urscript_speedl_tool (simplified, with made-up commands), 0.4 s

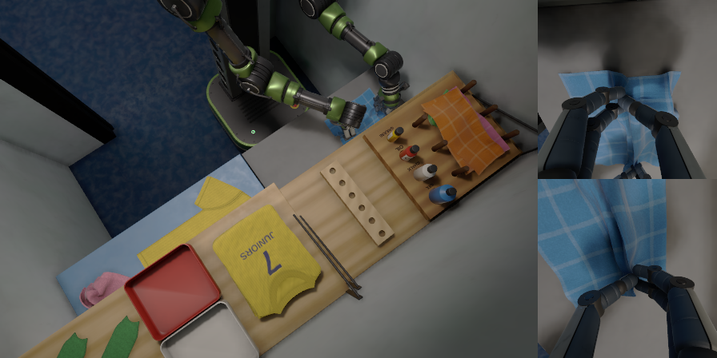R 294 1360 449, 23 95 -19, 39 -27 -88, 0, tips 0 5 141, 12 16 145, -12 16 145. L 437 1357 543, 3 100 -1, 44 -2 -90, 0, tips 0 -4 141, 12 -11 143, -12 -3 147. Base. Camera 1376, 0 98 19, 100 0 0

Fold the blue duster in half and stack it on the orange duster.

right: speedl(in_tool([0.001, 0.013, 0.018, 0.17, -0.09, -0.03]), a=5)
right: rq_move(174)
right: set_thumb([0.000, -0.116, 0.027])
right: set_index([0.000, 0.069, 0.018])
right: set_middle([0.000, 0.054, 0.013])
left: speedl(in_tool([0.000, 0.004, 0.004, 0.05, -0.03, 0.00]), a=5)
left: rq_move(169)
left: set_thumb([0.000, 0.112, 0.025])
left: set_index([0.000, -0.060, 0.012])
left: set_middle([0.000, -0.092, 0.021])
set_base([0.000, 0.000, 0.000])
